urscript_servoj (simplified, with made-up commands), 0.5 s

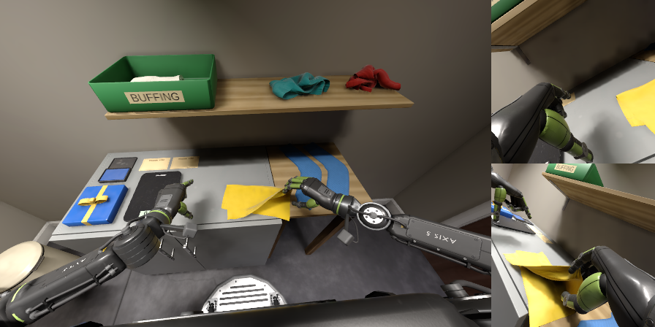R joints -1 79 -36 129 -68 -4 135, 374 -184 889, 34 48 -81, 67 48 56, 35, tips 15 21 124, 21 72 125, 4 72 125, -13 72 121, -28 75 109. L joints 12 55 -49 143 -12 -68 77, 393 155 893, 43 -18 -89, -90 0 -43, 71, tips 14 12 123, 15 -105 124, 6 -43 79, -10 -40 69, -22 -38 65. Torso joints 413. Base. Camera 99 -7 1380, 67 -5 -74, -8 -100 0
right: servoj([-0.0220, 1.3786, -0.6282, 2.2441, -1.1811, -0.0686, 2.3478])
right: rq_move(161)
right: set_thumb([0.015, 0.021, 0.124])
right: set_index([0.021, 0.072, 0.125])
right: set_middle([0.004, 0.072, 0.125])
right: set_ring([-0.013, 0.072, 0.121])
right: set_little([-0.028, 0.075, 0.109])
left: servoj([0.2160, 0.9591, -0.8549, 2.4929, -0.2066, -1.1782, 1.3368])
left: rq_move(66)
left: set_thumb([0.014, 0.012, 0.123])
left: set_index([0.015, -0.105, 0.124])
left: set_middle([0.006, -0.043, 0.079])
left: set_ring([-0.010, -0.040, 0.069])
left: set_little([-0.022, -0.038, 0.065])
set_torso([0.413])
set_base([0.000, 0.000, 0.0000])

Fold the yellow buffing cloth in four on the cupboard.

right: servoj([-0.0213, 1.3816, -0.6017, 2.2509, -1.1738, -0.0435, 2.3480])
left: servoj([0.2384, 0.9745, -0.8365, 2.4931, -0.1319, -1.1652, 1.3390])
left: rq_move(99)
left: set_thumb([0.015, 0.008, 0.124])
left: set_index([0.015, -0.099, 0.125])
left: set_middle([0.006, -0.043, 0.074])
left: set_ring([-0.010, -0.040, 0.066])
left: set_little([-0.022, -0.039, 0.059])
